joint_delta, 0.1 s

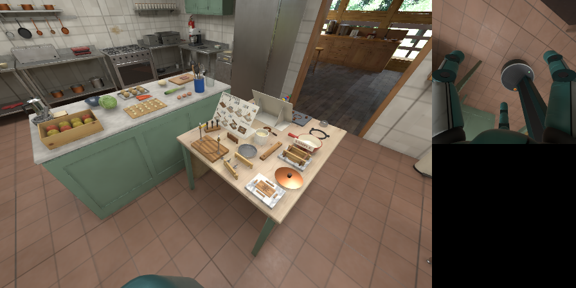R joints 53 41 85 31 -95 139, 447 -393 1084, 3 -3 -100, -100 2 -3, 148, tips 0 -84 153, 73 42 153, -73 42 153. Torso joints 787. Base. Head 46 41. Camera 87 60 1690, 52 54 -66, 72 -70 0

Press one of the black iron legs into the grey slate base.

R499499500499500500500 B505500516
